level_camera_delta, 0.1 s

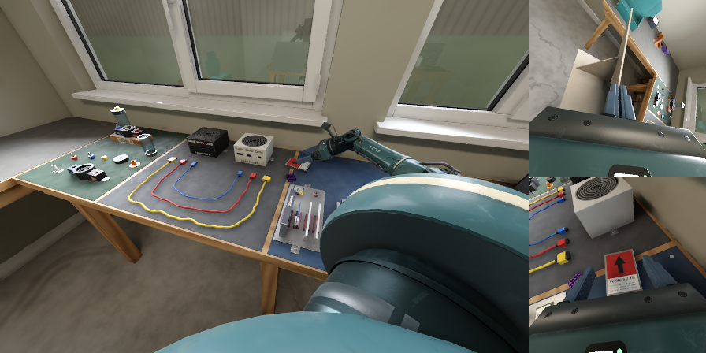R 167 404 659, -73 56 40, 48 1 87, 84. L -550 26 -289, -68 65 35, -2 -50 87, 2. Base. Head -42 38. Camera 463, 0 62 79, 100 0 0

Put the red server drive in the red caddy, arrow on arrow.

R496505503 L500499500501500500498 B500500500
